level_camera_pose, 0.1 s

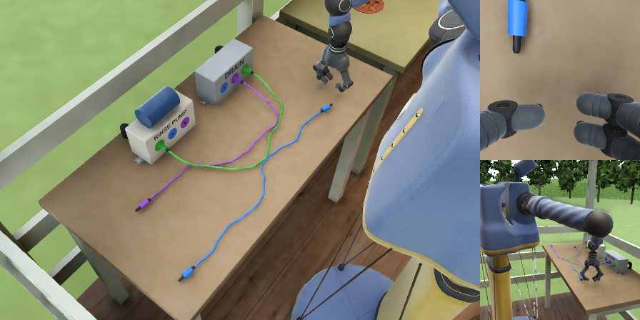R 347 1230 1260, 7 100 5, -67 1 75, 28, tips 0 -26 159, 15 24 160, -15 25 160. Base. Camera 1274, 0 81 59, 100 0 0
R587807565507600505433501575028t500500500i500500500m500500500 B500500500

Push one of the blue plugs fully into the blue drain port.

R586807564507600506433500575028t500499500 B500541500
